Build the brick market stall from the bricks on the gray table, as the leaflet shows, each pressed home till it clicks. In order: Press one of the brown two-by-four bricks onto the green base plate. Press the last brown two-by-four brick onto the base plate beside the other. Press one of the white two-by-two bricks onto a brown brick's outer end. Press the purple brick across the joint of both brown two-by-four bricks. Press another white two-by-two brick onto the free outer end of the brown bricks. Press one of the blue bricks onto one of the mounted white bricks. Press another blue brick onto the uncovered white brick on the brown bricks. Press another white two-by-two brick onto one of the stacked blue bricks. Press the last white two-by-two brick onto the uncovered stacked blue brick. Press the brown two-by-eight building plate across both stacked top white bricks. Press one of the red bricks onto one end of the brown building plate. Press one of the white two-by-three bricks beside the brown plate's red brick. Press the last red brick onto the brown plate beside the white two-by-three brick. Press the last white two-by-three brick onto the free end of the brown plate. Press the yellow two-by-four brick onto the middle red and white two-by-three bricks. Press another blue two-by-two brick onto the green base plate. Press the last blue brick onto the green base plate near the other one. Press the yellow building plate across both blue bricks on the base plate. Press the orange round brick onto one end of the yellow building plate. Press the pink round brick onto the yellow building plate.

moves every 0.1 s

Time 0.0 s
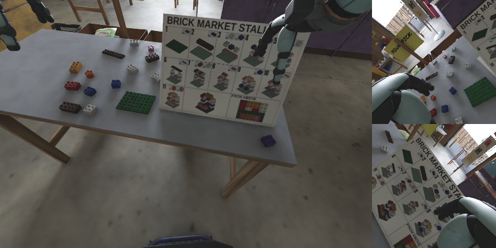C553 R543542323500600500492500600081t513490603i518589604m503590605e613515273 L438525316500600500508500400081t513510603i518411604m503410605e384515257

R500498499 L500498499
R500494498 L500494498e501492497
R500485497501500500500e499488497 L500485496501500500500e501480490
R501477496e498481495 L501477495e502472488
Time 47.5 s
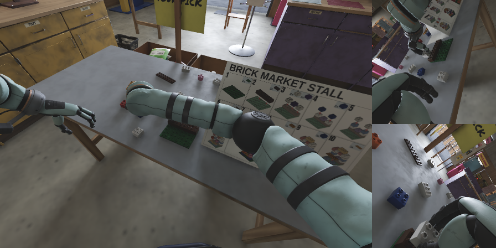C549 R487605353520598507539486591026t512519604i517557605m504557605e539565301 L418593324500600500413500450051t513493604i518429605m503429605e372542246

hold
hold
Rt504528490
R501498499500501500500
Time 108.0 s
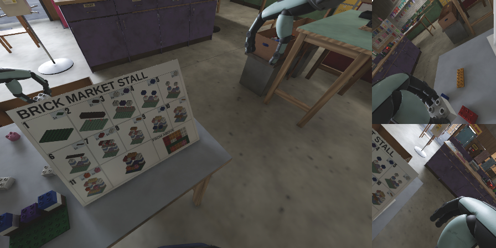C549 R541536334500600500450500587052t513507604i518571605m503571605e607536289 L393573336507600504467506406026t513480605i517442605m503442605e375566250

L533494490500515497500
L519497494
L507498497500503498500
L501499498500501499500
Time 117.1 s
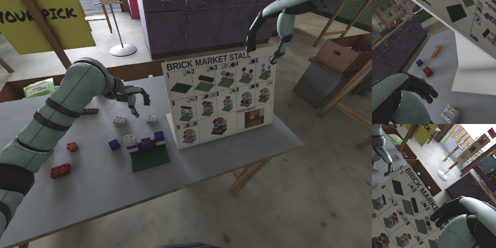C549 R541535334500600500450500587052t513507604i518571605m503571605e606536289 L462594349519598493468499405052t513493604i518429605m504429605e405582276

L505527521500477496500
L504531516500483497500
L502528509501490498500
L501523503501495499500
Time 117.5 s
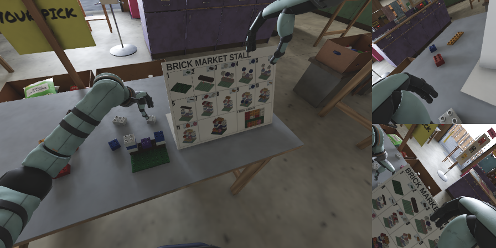C549 R541535334500600500450500587052t513507604i518571605m503571605e606536289 L464605356525597497493499400052t513493604i518429605m504429605e411588276

L500512500
L500503499
hold
hold
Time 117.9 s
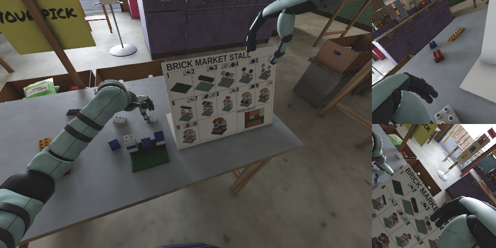C549 R541535334500600500450500587052t513507604i518571605m503571605e606536289 L464610357526597499495500400052t513493604i518429605m504429605e412589275

L500507498t500496500i500503500m500502500
L499515498t500494500i500505500m500505500
L499513499i500505500
L499508499t500495500i500505500m500505500
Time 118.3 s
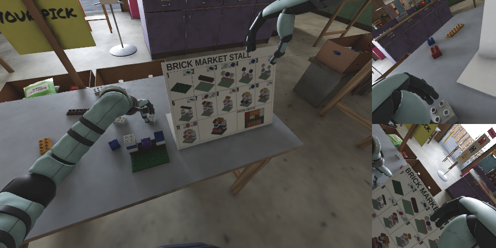C549 R541535334500600500450500587052t513507604i518571605m503571605e606536289 L464615357526597499495500400043t513489604i518433605m504433605e412591273

L500504499t500496500i500505500m500504500
L500500499t500496500i500505500m500504500
Lt500496500i500505500m500504500
Lt500496500i500504500m500504500
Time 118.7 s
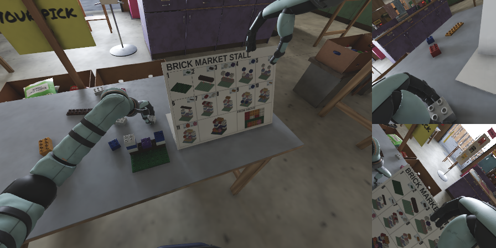C549 R541535334500600500450500587052t513507604i518571605m503571605e606536289 L464616357526597499495500400033t513484604i518439605m504438605e412592273

Lt500496500i500504500m500504500
Lt500501500i501500500m500504500
Li500499500m500502500
Lt500489498i500506499
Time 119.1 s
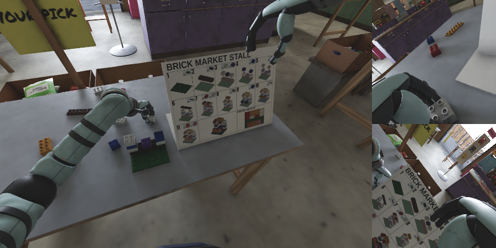C549 R541535334500600500450500587052t513507604i518571605m503571605e606536289 L464616357526597499495500400030t513484605i518441605m504441605e412592273

L500497498t501478494i499513496m500504498
L500487498500499500500t502472491i499517494m500507497
L501475496m500509497
L504464491499497502500i500518494
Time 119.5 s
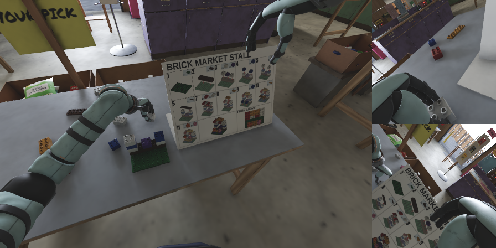C549 R541535334500600500450500587052t513507604i518571605m503571605e606536289 L464612356526597499496500400026t512480604i517442605m503441605e412590274

L508457485497494503500
L513458475495491504500t503474491
L517463467494488505500
L520472461493485505500
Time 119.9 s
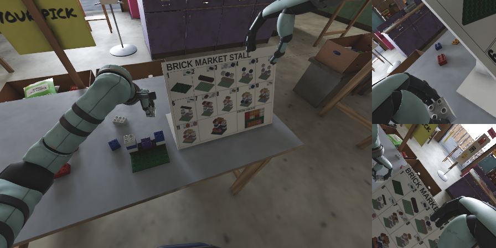C549 R541535334500600500450500587052t513507604i518571605m503571605e606536289 L469594346521598497510494401026t512480604i519443605m503441605e413583280

L521482458492483506500
L518495464492485505500
L514506472493489504500
L508513483496494502500e499488505
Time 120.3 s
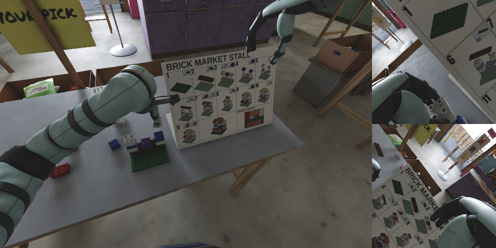C549 R541535334500600500450500587052t513507604i518571605m503571605e606536289 L477592331515598491532486406026t512480604i519443605m503441605e415575285

L502515493498498501500
L499509497
L499502498
hold
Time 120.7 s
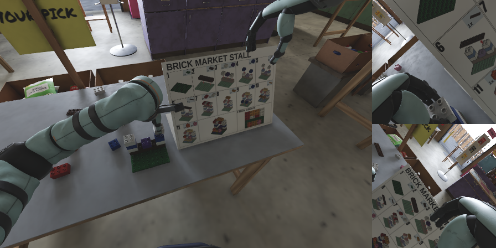C549 R541535334500600500450500587052t513507604i518571605m503571605e606536289 L478596329515598489534485407026t512480604i519443605m503441605e415575285

hold
L500502498499498500500
L500506498499497500500t504474491m500509497
L499504498500498500500
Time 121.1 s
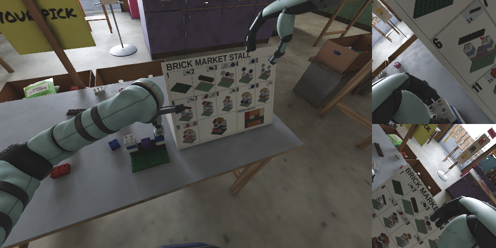C549 R541535334500600500450500587052t513507604i518571605m503571605e606536289 L478598329515598488537484408026t513480604i519442605m503442605e415575285

L499501498500499500500
L499500497
L499499497
L498498497
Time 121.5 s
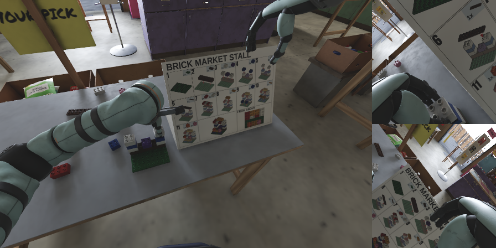C549 R541535334500600500450500587052t513507604i518571605m503571605e606536289 L478599328515598489537484409026t513481604i519442605m503442605e414576284

L498498496501500499500
L498499495505500497500
L497500495510501495500
L497500495513501494500
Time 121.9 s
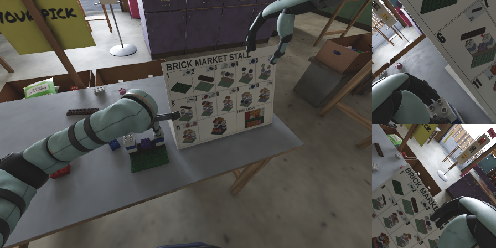C549 R541535334500600500450500587052t513507604i518571605m503571605e606536289 L477599327520598499536492407026t513481604i519442605m503442605e412579281

L498501495512500494500
L499503496507500496500
L499506498
L500508499
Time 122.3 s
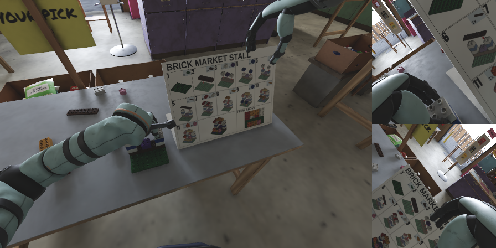C549 R541535334500600500450500587052t513507604i518571605m503571605e606536289 L477600327525597508535499406026t513480604i519443605m503442605e409585277

L500509499
L500507499
L500507499
hold
hold
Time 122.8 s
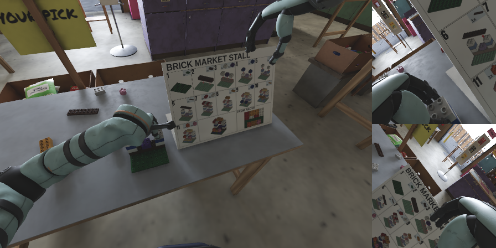C549 R541535335500600500450500587052t513507604i518571605m503571605e606536290 L477601327525597508535499406026t513481604i519443605m503442604e409586277

L500501499t501486497i499509498m500504499
L500497499t500499500i500500501m500501500
L500497499t500501500i500499500m500499500e503502501
Lt500501500i500499500m500498500
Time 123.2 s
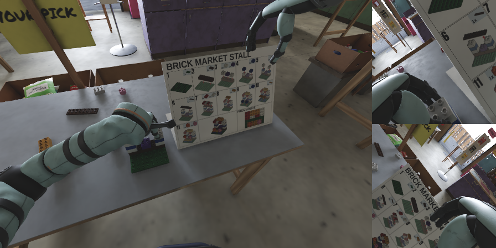C549 R541535334500600500450500587052t513507604i518571605m503571605e606536289 L477600326525597507535498406030t513483604i519441605m503440605e409585276

L500497498t500501500i500498500m500498500
L500495498t500502500i500498500m500497500
L500492499t500508500i500491500m500492500
L500488499t500510500i499489500m500490500
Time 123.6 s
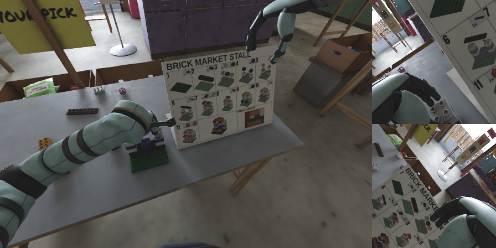C549 R541535334500600500450500587052t513507604i518571605m503571605e606535289 L477598327524597507535498406036t513486605i519437605m503436605e410585277

L500486499t500507500i499492500
L500485499i499496500
L500490499
hold
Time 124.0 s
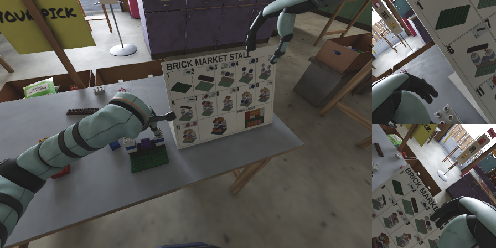C549 R541535334500600500450500587052t513507604i518571605m503571605e606535289 L477593327524597507535498406051t513493605i518429605m503429605e410581279

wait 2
Lt500501500i499499500m500501500
Lt500504501i498494501m500509498
Lt500511500i497488500m501527483
Lt500515499i496486498m501532467
